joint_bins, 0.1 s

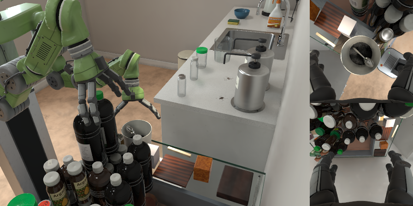R joints -2 76 52 10 108 161 20, 678 -184 427, 34 0 -94, 0 100 0, 126, tips 18 -74 147, 18 74 147, -18 74 147, -18 -74 147. L joints -2 1 87 37 76 -144 99, 574 99 143, 18 -31 -93, -86 -50 0, 126, tips 18 99 129, 18 -99 131, -18 -99 131, -18 98 131. Torso joints 650. Camera 1072 -664 830, -39 74 -55, 90 44 -4

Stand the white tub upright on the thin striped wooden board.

128 128 128 128 128 128 128 255 128 128 128 128 128 128 128 128 128 128 128 128 128 126 123 132 125 132 123 255 128 125 130 128 131 130 128 130 130 128 126 130 128
